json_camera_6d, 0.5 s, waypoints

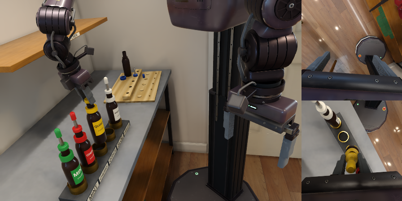R -219 -5 802, 26 73 63, 78 23 -58, 29. L 216 94 480, 11 86 49, -61 -33 72, 110. Base. Camera 637, -11 -86 -49
{"right": {"position": [-0.219, -0.005, 0.802], "rotation": [0.568, -0.644, 0.513, 0.782, 0.227, -0.580], "gripper": 0.029}, "left": {"position": [0.216, 0.094, 0.480], "rotation": [-0.786, 0.381, -0.487, -0.608, -0.332, 0.721], "gripper": 0.110}, "base": [0.000, 0.000, 0.000]}

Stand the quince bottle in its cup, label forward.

{"right": {"position": [-0.229, 0.000, 0.803], "rotation": [0.496, -0.664, 0.560, 0.835, 0.186, -0.518], "gripper": 0.000}, "left": {"position": [0.215, 0.094, 0.481], "rotation": [-0.786, 0.380, -0.488, -0.608, -0.331, 0.721], "gripper": 0.110}, "base": [0.000, 0.000, 0.000]}
